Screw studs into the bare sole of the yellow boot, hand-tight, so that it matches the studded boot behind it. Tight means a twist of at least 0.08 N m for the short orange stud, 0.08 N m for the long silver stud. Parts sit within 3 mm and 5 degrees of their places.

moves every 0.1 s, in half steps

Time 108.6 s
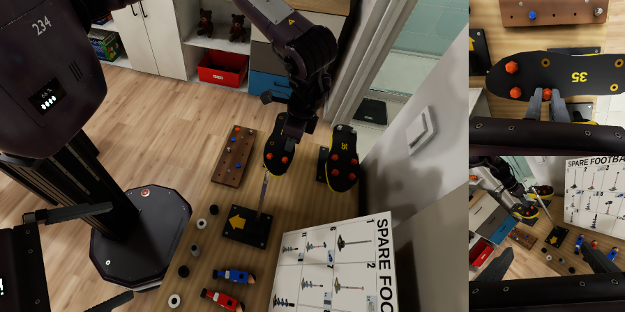C554 R463585274567556548536533412110e352584238 L541632356500600500542500591014e492541407

L498498503500508500500
L498498503500548500500
L498498503500590500500e496478488
L498498503500608500500
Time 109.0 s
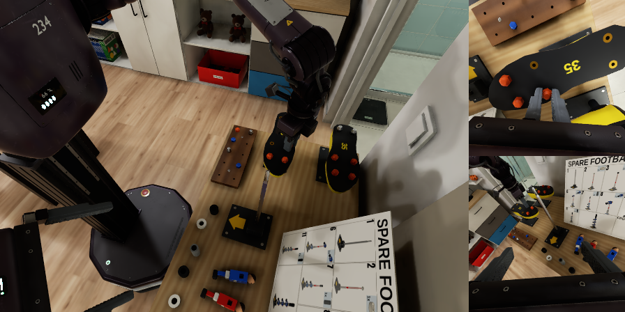C554 R463585274567556548536533412110e352584238 L541632356500600500578500562014e491539406

L498498503500610500500
L498498503498610499500
L498498503500610497500e499494494
L499498504501612498500e501504496
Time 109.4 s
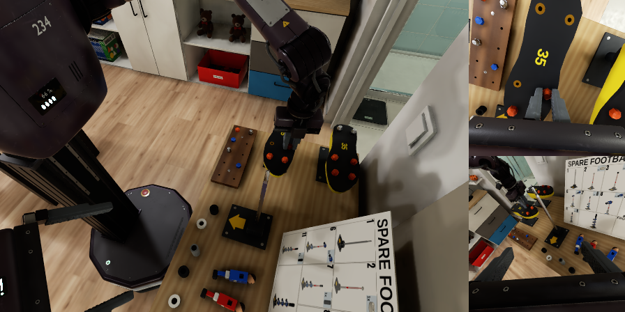C554 R463585274567556548536533412110e352584238 L541632356500600500598500481014e490535405

L499498504500612500500e501504496
L499498504500610500500e501504496
L499498504501610498500e502506494
L500498503500610497500
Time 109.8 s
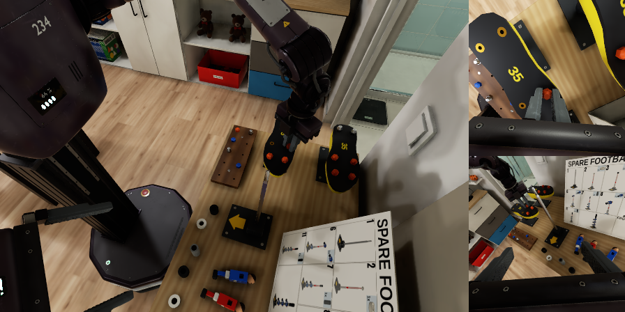C554 R463585274567556548536533412110e352584238 L541632356500600500551500414014e491536405

L500498503498610499500e501502496
L500498503500612500500e501506496
L500498503501612498500e501504496
L500498503498612499500e501502496
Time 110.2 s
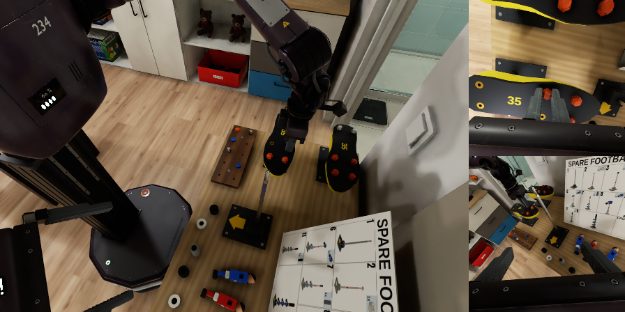C554 R463585274567556548536533412110e352584238 L541632356500600500468500405014e491535405

L500498503498610499500e501500496
L500498503500610497500e502506497
L499498502500608500500
L499498502500592500500e500502493
